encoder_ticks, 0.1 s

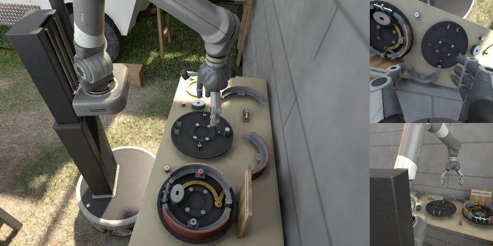R joints 43 14 15 99 -25 81 -141, 497 -245 281, 0 3 -100, -1 100 3, 120, tips 0 -75 176, 30 68 178, 0 68 178, -30 68 178. Torso joints 770. Base. Camera 367 -839 827, 5 69 -73, 100 -7 0
2533,2204,2214,3179,1763,2966,445,120,0,-75,176,30,68,178,0,68,178,-30,68,178,770,0,0,2048

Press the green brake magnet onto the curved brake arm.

2505,2191,2230,3247,1797,2900,508,103,0,-68,176,30,56,178,0,56,178,-30,56,178,770,0,0,2048
